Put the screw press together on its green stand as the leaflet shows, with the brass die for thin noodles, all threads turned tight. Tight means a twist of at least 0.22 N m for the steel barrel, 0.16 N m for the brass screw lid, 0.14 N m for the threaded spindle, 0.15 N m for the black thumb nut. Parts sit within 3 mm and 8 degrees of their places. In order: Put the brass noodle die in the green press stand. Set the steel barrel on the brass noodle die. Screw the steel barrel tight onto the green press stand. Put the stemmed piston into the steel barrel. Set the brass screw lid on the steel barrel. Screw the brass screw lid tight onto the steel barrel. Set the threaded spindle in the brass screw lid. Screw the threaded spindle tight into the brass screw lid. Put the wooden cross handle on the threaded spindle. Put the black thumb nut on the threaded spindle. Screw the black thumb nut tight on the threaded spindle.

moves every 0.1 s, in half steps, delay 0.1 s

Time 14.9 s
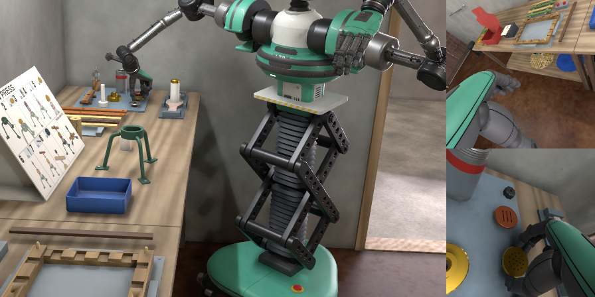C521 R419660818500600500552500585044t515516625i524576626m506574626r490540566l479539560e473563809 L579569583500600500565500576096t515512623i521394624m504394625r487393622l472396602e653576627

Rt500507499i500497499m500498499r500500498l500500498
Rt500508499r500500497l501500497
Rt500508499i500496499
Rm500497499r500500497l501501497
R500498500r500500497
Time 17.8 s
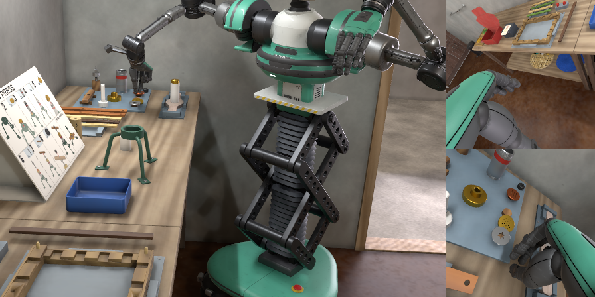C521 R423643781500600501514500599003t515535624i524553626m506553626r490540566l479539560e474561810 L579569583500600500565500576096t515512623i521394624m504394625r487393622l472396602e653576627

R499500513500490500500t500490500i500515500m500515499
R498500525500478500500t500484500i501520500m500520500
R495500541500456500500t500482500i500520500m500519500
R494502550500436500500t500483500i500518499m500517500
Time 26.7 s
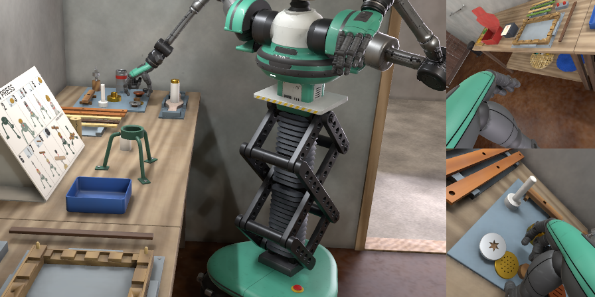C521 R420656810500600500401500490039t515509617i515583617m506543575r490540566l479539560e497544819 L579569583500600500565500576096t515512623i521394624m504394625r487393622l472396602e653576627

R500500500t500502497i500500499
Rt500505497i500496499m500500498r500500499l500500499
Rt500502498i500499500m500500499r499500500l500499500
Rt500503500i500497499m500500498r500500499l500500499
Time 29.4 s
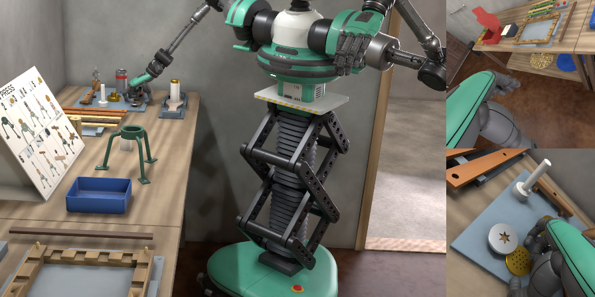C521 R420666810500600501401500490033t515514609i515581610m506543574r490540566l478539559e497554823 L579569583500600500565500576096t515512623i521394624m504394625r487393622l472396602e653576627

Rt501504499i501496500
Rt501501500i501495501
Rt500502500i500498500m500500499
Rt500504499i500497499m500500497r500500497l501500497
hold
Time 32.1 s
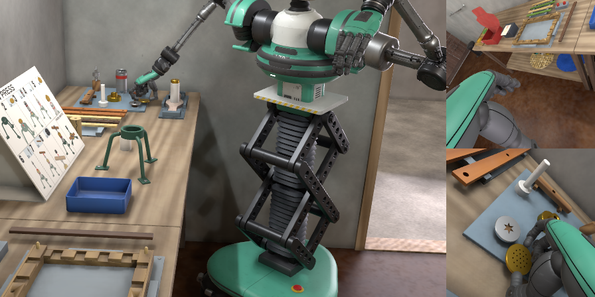C521 R426664810500600500401500489026t516519607i517576607m506544564r490542558l478541553e504551824 L579569583500600500565500576096t515512623i521394624m504394625r487393622l472396602e653576627

R501482498
R501470487
R503460473
R505458450
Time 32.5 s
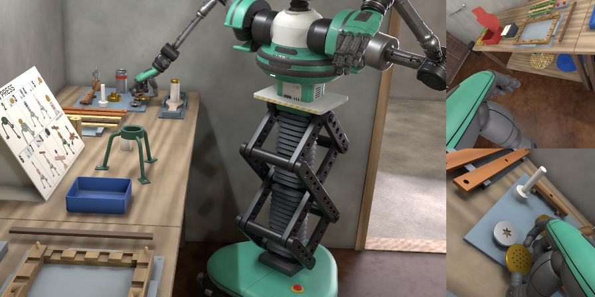C521 R426659808500600500401500490026t516519607i517576607m506544564r490542558l478541553e504548823 L579569583500600500565500576096t515512623i521394624m504394625r487393622l472396602e653576627

R504460425
R506462402
R508462386
R509464375
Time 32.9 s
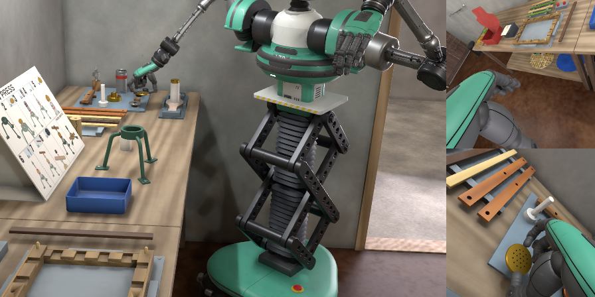C521 R427650790500600501401500490026t516519607i517576607m506544564r490542558l478541553e504542821 L579569583500600500565500576096t515512623i521394624m504394625r487393622l472396602e653576627

R509466369
R510468367
R510470367
R509472364
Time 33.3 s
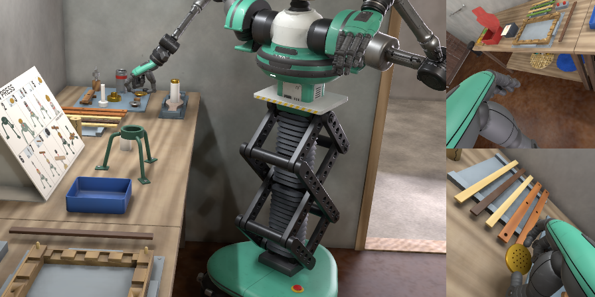C521 R429643762500600501401501490026t516519606i517576607m506544564r490542558l478541553e498544820 L579569583500600500565500576096t515512623i521394624m504394625r487393622l472396602e653576627

R509474364
R510474367
R510476367
R508476366
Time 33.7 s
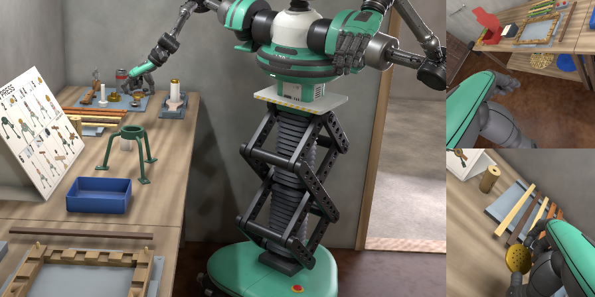C521 R431637733501600501401501489026t516519606i517576607m506544564r490542558l478541553e480555814 L579569583500600500565500576096t515512623i521394624m504394625r487393622l472396602e653576627

R509476364
R511478365497500501500
R511480365
R512480363e447568368
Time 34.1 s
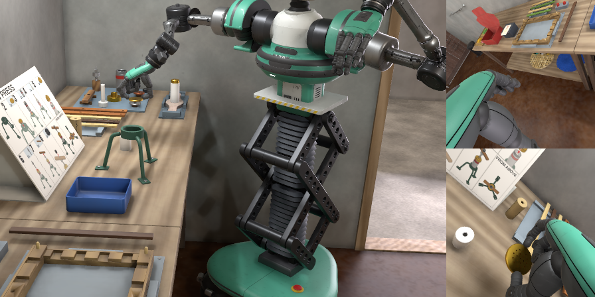C521 R432633707500600500401500489026t516519606i517576607m506544564r490542558l478541553e461574795 L579569583500600500565500576096t515512623i521394624m504394625r487393622l472396602e653576627

R512480363500500500500e460550361
R512482363e476538361
R512484363e492530359
R514486364e504518362
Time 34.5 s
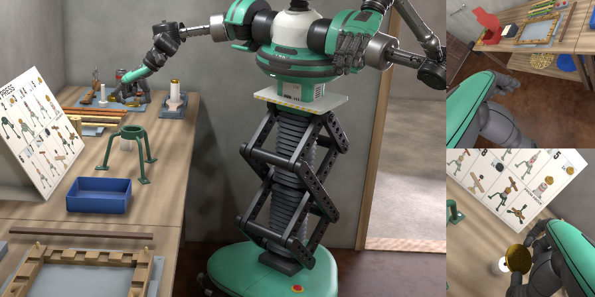C521 R434629674501600500401501490026t516519606i517576607m506544564r490542558l478541553e452586766 L579569583500600500565500576096t515512623i521394624m504394625r487393622l472396602e653576627

R512488368
R511490380
R509494395
R506498415
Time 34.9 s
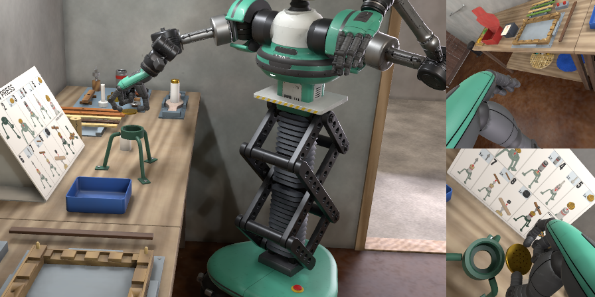C521 R436626646501600501401501490026t516519606i517576607m506544564r490542558l478541553e454588737 L579569583500600500565500576096t515512623i521394624m504394625r487393622l472396602e653576627

R505502434
R503506458
R501508477
hold
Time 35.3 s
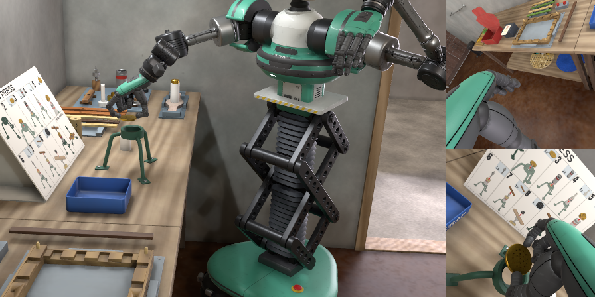C521 R437627634500600501401501490026t516519606i517576607m506544564r490542558l478541553e460587722 L579569583500600500565500576096t515512623i521394624m504394625r487393622l472396602e653576627

R498502499
hold
hold
R503496508
R504494515
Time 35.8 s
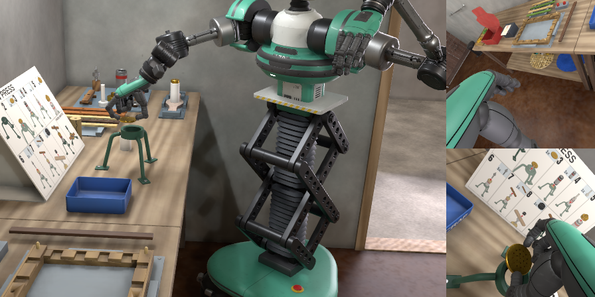C521 R437627633500600500401500490026t516519606i517576607m506544564r490542558l478541553e460588721 L579569583500600500565500576096t515512623i521394624m504394625r487393622l472396602e653576627

R506494527
R510496533
R508500526e489498521
R505504513
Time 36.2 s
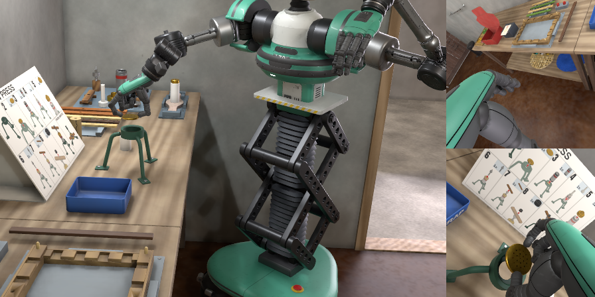C521 R439626638500600500401500490026t516519606i517576607m506544564r490542558l478541553e458588726 L579569583500600500565500576096t515512623i521394624m504394625r487393622l472396602e653576627

R500504504
hold
R500500500
hold
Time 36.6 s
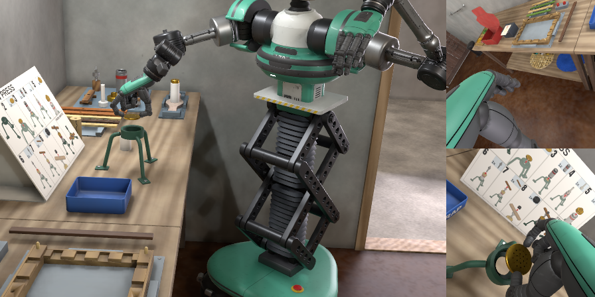C521 R439627640500600500401500490026t516519606i517576607m506544564r490542558l478541553e457588728 L579569583500600500565500576096t515512623i521394624m504394625r487393622l472396602e653576627

R502500501
R502506501
R502512501
R502518501
R502520501
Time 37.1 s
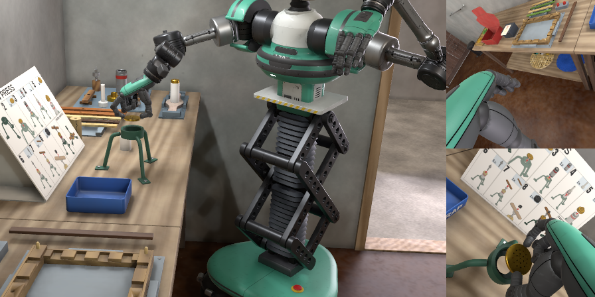C521 R439629640500600500401500490026t516519606i517576607m506544564r490542558l478541553e458589728 L579569583500600500565500576096t515512623i521394624m504394625r487393622l472396602e653576627

R500520500
R500518500
R500514500
R500508500
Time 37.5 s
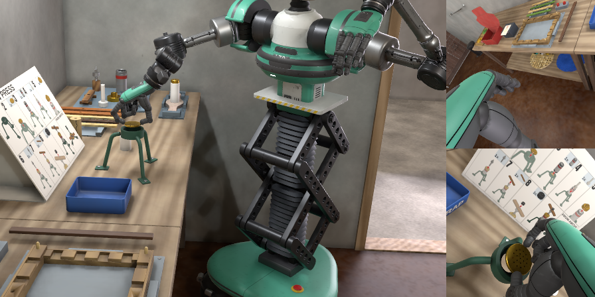C521 R439633640500600500401500489026t516519606i517576607m506544564r490542558l478541553e458591728 L579569583500600500565500576096t515512623i521394624m504394625r487393622l472396602e653576627

hold
hold
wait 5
Rt500502500i500498500
Rt500499500i500499500
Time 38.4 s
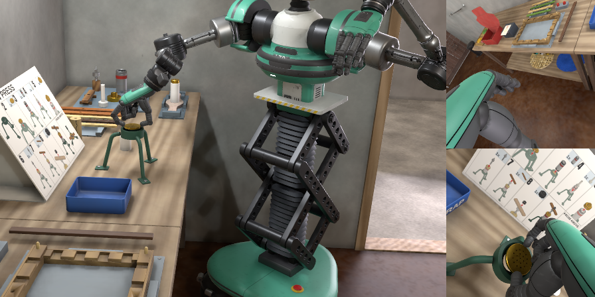C521 R439635640500600500401500490026t516519606i517576607m506544564r490542558l478541553e458591728 L579569583500600500565500576096t515512623i521394624m504394625r487393622l472396602e653576627

Rt499499500i500501500
Rt499498500i500502500
Rt499495504i499505504m500499504r500499503l500499502
Rm500500506r500499504
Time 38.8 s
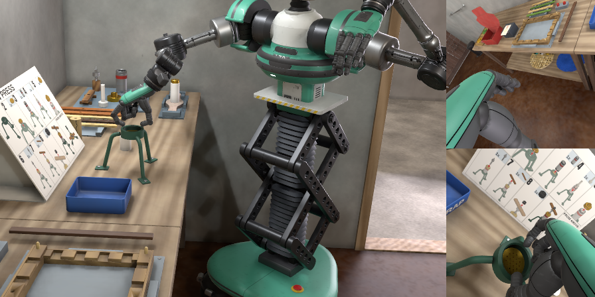C521 R439634640500600500401500490028t516518607i517577607m506544564r490542558l478541553e458591728 L579569583500600500565500576096t515512623i521394624m504394625r487393622l472396602e653576627

Rt500496503m500499507l501497503
Rm500500506l501498503
Rr500500502
Rr500500502l500500502
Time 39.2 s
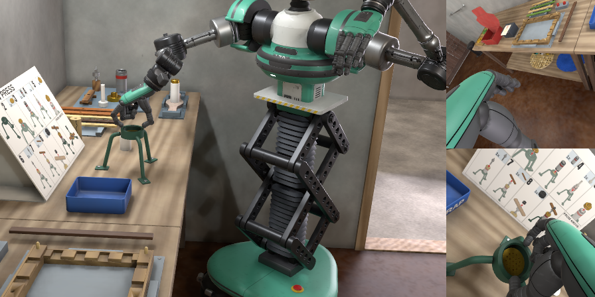C521 R439634640500600500401500490034t515513610i516581611m506543572r490541562l479538556e458591728 L579569583500600500565500576096t515512623i521394624m504394625r487393622l472396602e653576627

Rm500500501r500500502
Rr500500502l500500502
Rr500500502
R500488500
R500470500l500501501
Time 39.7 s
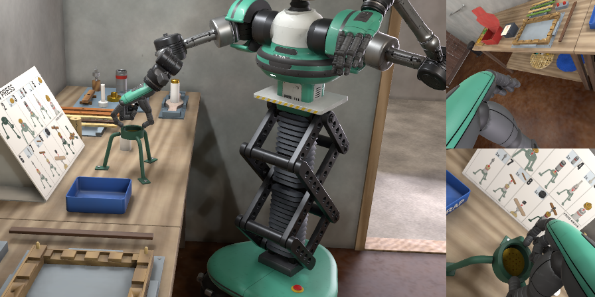C521 R439634640500600500401500490034t515513610i516581611m506543574r490541565l479538559e458591728 L579569583500600500565500576096t515512623i521394624m504394625r487393622l472396602e653576627

R502456501
R502454501r500499501
R499464502
R500482500
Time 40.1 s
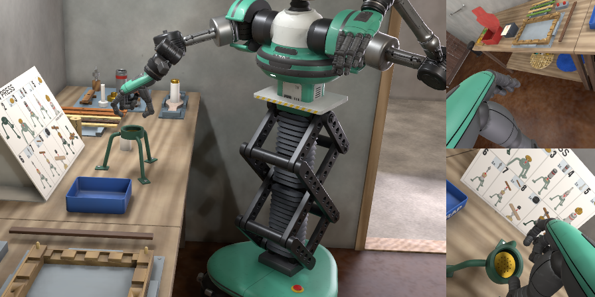C521 R440625640500600500401500489034t515513610i516581611m506543574r490540566l478539560e458589728 L579569583500600500565500576096t515512623i521394624m504394625r487393622l472396602e653576627

hold
hold
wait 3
Rt500498503i500503504m500500504
Rt501492510i502511512m499505523
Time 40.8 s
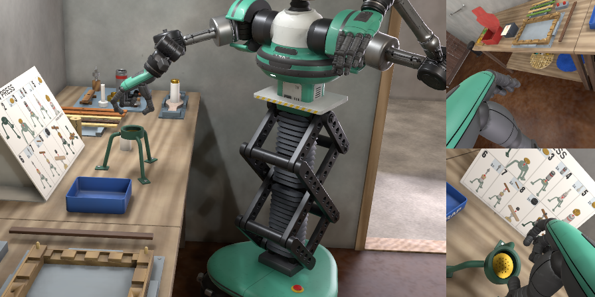C521 R440624640500600500401500490034t515513610i516581611m506543574r490540566l478539560e457588727 L579569583500600500565500576096t515512623i521394624m504394625r487393622l472396602e653576627

Rt501483513i505519513m499528544
Rt500479509i505520507m500552544
Rt499484503i506510502m501556527
Rt500492500i504503501m501539508
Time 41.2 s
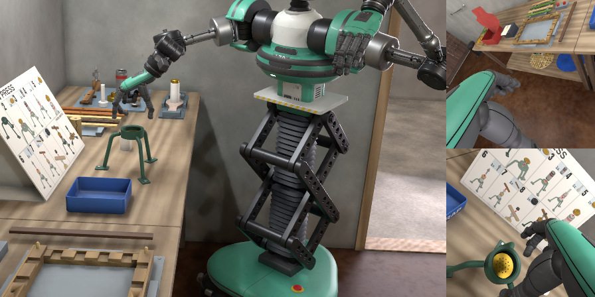C521 R440624640500600500401500490072t516497623i520600624m505567617r490540566l478539560e457588727 L579569583500600500565500576096t515512623i521394624m504394625r487393622l472396602e653576627

Rt499496499i503502500
hold
hold
hold
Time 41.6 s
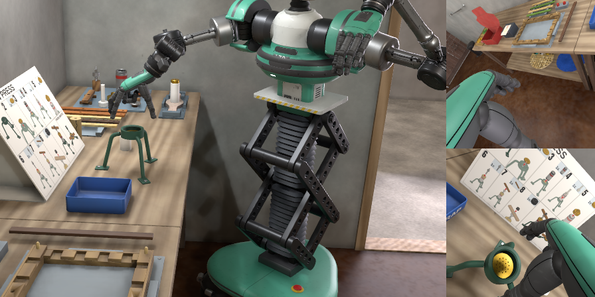C521 R440624640500600500401500490096t515488623i524605624m506605625r490540566l478539560e457588727 L579569583500600500565500576096t515512623i521394624m504394625r487393622l472396602e653576627

hold
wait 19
R497500512t500505501i500497501m500499500
R495500526t500513502i500489501m500493500
R490498548t500517502i500484501m500488500e481496544
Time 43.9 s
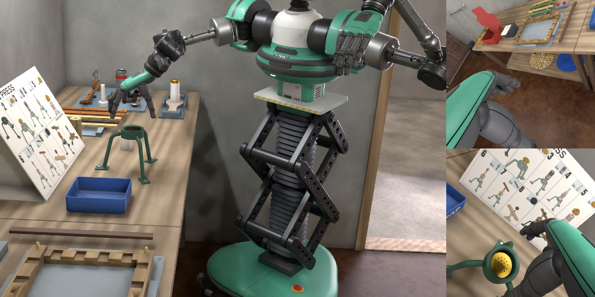C521 R439625641500600500401500490096t515490623i524604625m506605625r490540566l478539560e457588728 L579569583500600500565500576096t515512623i521394624m504394625r487393622l472396602e653576627

R486498568t500515501i500487500m500488500e476494566
R479498593500498500500t500510500i500490500m500488500
R475500611t500504500m500495500
R472500623503498499500t500502500i500497500m500495500
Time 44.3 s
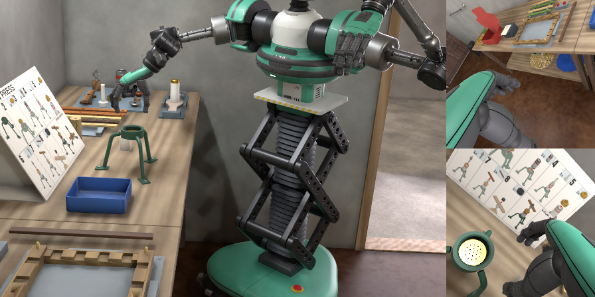C521 R436624658500600500401500489067t515507625i524587625m506590625r490540566l478539560e453588743 L579569583500600500565500576096t515512623i521394624m504394625r487393622l472396602e653576627

R470500629503498499500t500503500m500499500
R469498631500496500500t500508500i500498500m500498500r500501498l501500498
R471500631t500499500i500499500r500501500l501500500
R474500630501496498500t500498500i500501500m500497500
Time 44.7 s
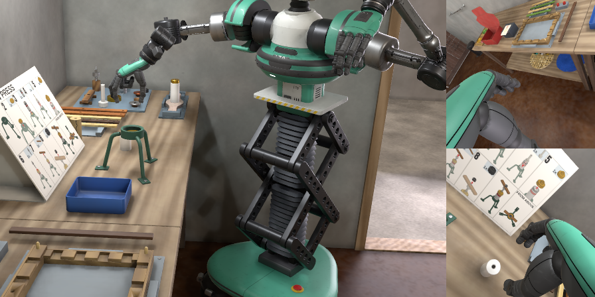C521 R430625686500600500401500487059t515512625i524585625m506588625r490540565l479539559e452584771 L579569583500600500565500576096t515512623i521394624m504394625r487393622l472396602e653576627

R472500630503496499500i500501500r500500501l500500501
R472498630502496501500
R472498630500496500500
R472500630501494498500e589428591
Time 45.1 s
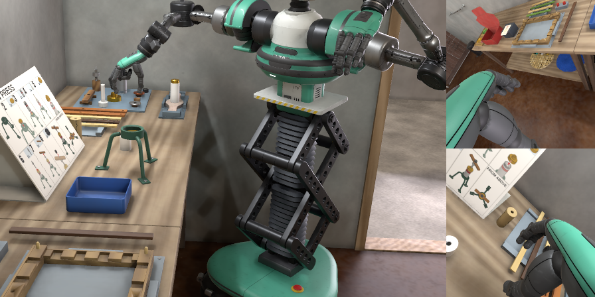C521 R424625714500600500401500484062t515509625i524585625m506585625r490540566l479539560e464570799 L579569583500600500565500576096t515512623i521394624m504394625r487393622l472396602e653576627

R471500631501494498500
R469500631500496500500
R471502631502496501500
R470502629500494500500
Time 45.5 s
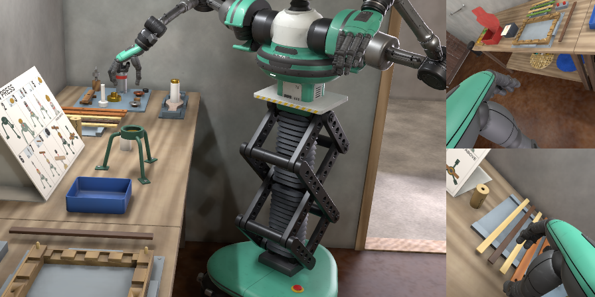C521 R418625742500600500402500479062t515509625i524585625m506585625r490540566l479539560e484555816 L579569583500600500565500576096t515512623i521394624m504394625r487393622l472396602e653576627

R470502629500494500500
R472502630500494500500e562480518
R472502630500494500500
R472502630
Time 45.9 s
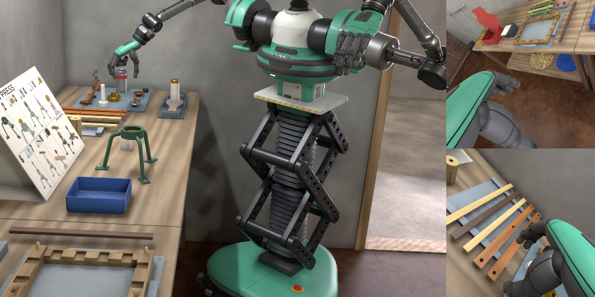C521 R413626770501600500403501475062t515509625i524585625m506585625r490540566l479539560e500547822 L579569583500600500565500576096t515512623i521394624m504394625r487393622l472396602e653576627

R471502631502496501500
R472502630502494501500e522540519
R472504630e515556520
R473506628502496501500
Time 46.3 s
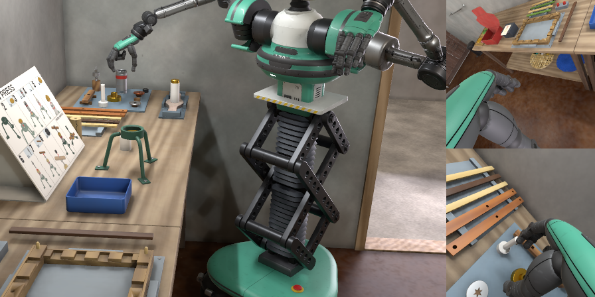C521 R406626799500600500404500472062t515509625i524585625m506585625r490540566l479539560e507551825 L579569583500600500565500576096t515512623i521394624m504394625r487393622l472396602e653576627

R473506628502496501500
R473508626
R472508623502498501500
R475508611502498501500
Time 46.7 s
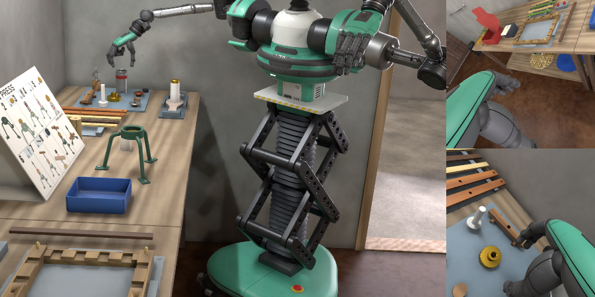C521 R401628823500600499405500470062t515509625i524585625m506585625r490540566l479539560e506563827 L579569583500600500565500576096t515512623i521394624m504394625r487393622l472396602e653576627

R479508598
R483510578
R489510561503500499500
R491508540
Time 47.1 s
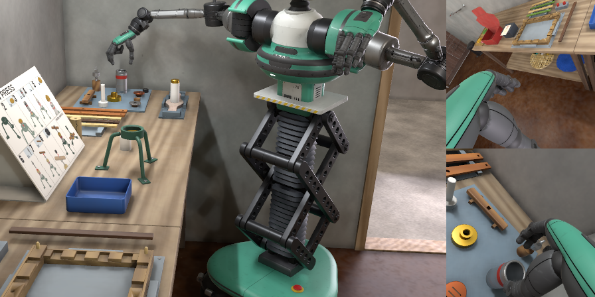C521 R397630846500600499405500469062t515509625i524585625m506585625r490540566l479539560e496571824 L579569583500600500565500576096t515512623i521394624m504394625r487393622l472396602e653576627

R495508522
R499504508
R500500504
hold
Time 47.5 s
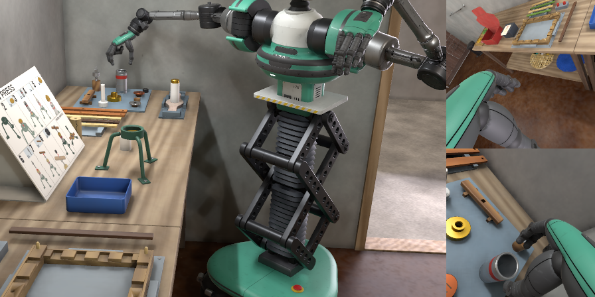C521 R396631850500600500405500469062t515509625i524585625m506585625r490540566l479539560e491573822 L579569583500600500565500576096t515512623i521394624m504394625r487393622l472396602e653576627

R500500500
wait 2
R500500500
R500502500
hold
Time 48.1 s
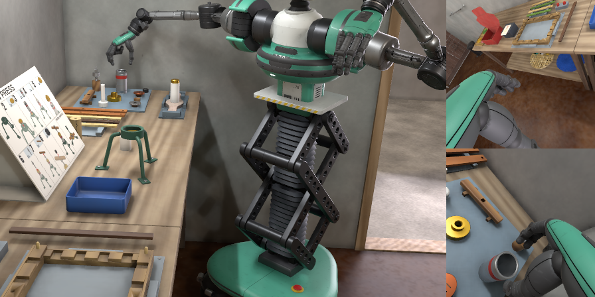C521 R396631850500600500405500469062t515509625i524585625m506585625r490540566l479539560e491573822 L579569583500600500565500576096t515512623i521394624m504394625r487393622l472396602e653576627

hold
hold
R500506500
R497516501
R497530501
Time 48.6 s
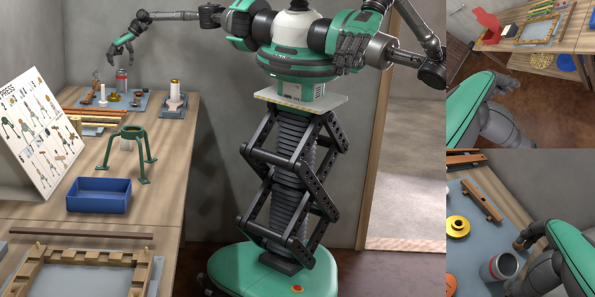C521 R396633850500600500405500469062t515509625i524585625m506585625r490540566l479539560e491574822 L579569583500600500565500576096t515512623i521394624m504394625r487393622l472396602e653576627

R497538501
R497536501
R500528500
R500520500
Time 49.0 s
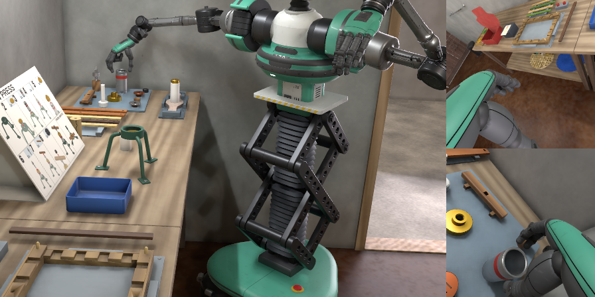C521 R395640850500600500405500469062t515509625i524585625m506585625r490540566l479539560e488577820 L579569583500600500565500576096t515512623i521394624m504394625r487393622l472396602e653576627

R502512501
hold
R500500500
hold
R500500500
Rt500502500i500497500m500497500
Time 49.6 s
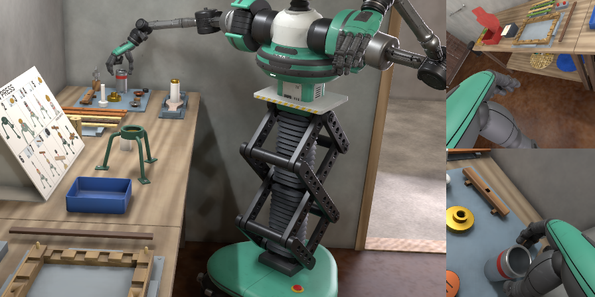C521 R395643850500600500405500469062t515509625i524585625m506585625r490540566l479539560e488579820 L579569583500600500565500576096t515512623i521394624m504394625r487393622l472396602e653576627

Rt500504500i500495500m500495500
Ri500495500
Rt500504500i500495500m500495500
Rt500504500i500495500m500495500
Ri500495500m500495500
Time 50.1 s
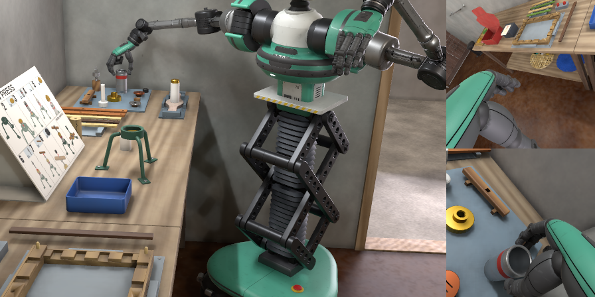C521 R395643850500600500405500469053t515512625i524580625m506580625r490540566l479539560e488579820 L579569583500600500565500576096t515512623i521394624m504394625r487393622l472396602e653576627

Rt500504500i500495500m501495500
Rt500504500i500495500m501495500
Rt500504500i500501500m500495500
Rt500503499i500498499m500499499
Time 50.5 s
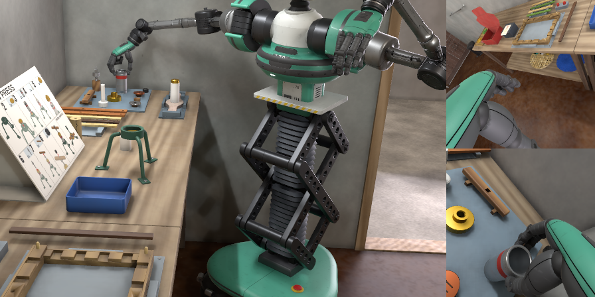C521 R395643850500600500405500469045t515515625i524576626m507574626r490540566l479539560e488579820 L579569583500600500565500576096t515512623i521394624m504394625r487393622l472396602e653576627

Rt501509498i499495499m500497498r500500498l500500498
Rt501515498i499492499m500494498r500500497
R500498500t501516497i499492499m500493498l501500497
R500488500t501516498i499491499m499492499r500500497
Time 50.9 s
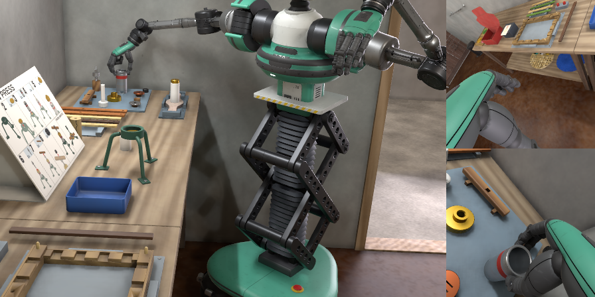C521 R395643850500600500405500469043t515517624i524575625m507574625r490540565l479539558e488579820 L579569583500600500565500576096t515512623i521394624m504394625r487393622l472396602e653576627

R502478496500498500500t501516497m499492498r500500497l501501497
R508464482500494500500
R518454464500488500500r500500497l500500498
R533448440500480500500r500500497l500500498
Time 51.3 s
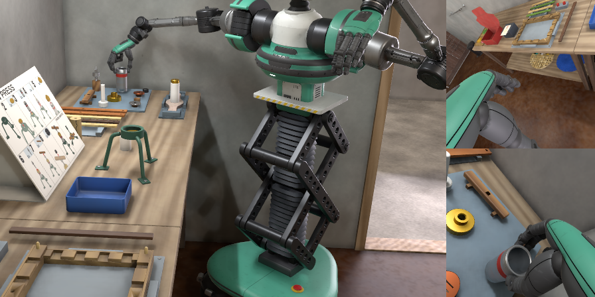C521 R396639849500600500406500467042t515517624i524575626m506573625r490540561l479540555e490577821 L578569583500600500565500576096t515512623i521394624m504394625r487393622l472396602e653576627

R543450416500472500500
R549454397499464502500r500501497l500501498e562472523
R550458385497454501500
R550462380498444499500
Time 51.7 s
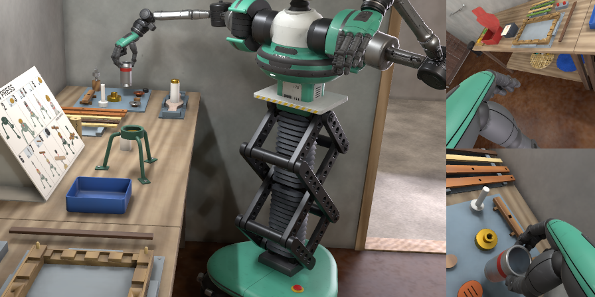C521 R404629832500600501414500449042t515517624i523575626m506573625r491540558l479540553e504571827 L579569583500600500565500576096t515512623i521394624m504394625r487393622l472396602e653576627

R549466377499434497500r499501499l500501499
R547468377498424499500
R543468377498416499500
R540470382498410499500r500501499
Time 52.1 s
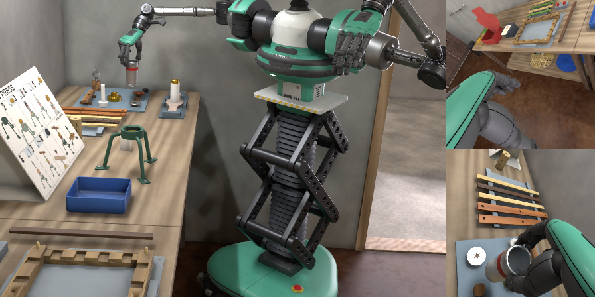C521 R414622806500600501447501415042t515517624i523575626m506573625r490542557l478541551e508570828 L579569583500600500565500576096t515512623i521394624m504394625r487393622l472396602e653576627

R535472389498408499500
R533476394499408497500
R530478397499408497500
R526478400498408499500
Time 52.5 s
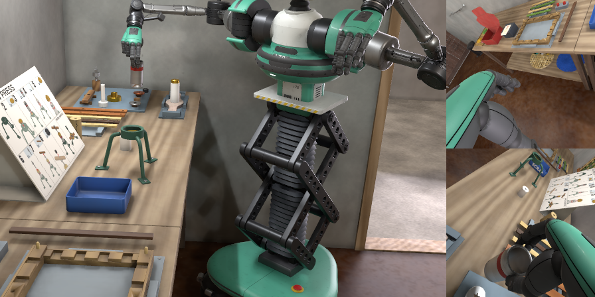C521 R422617782499600501511501401042t515517624i523575626m506573625r490542556l478542551e497570824 L579569583500600500565500576096t515512623i521394624m504394625r487393622l472396602e653576627

R526478400498408499500
R526478400501408498500
R524480399501410498500
R524480395500410500500
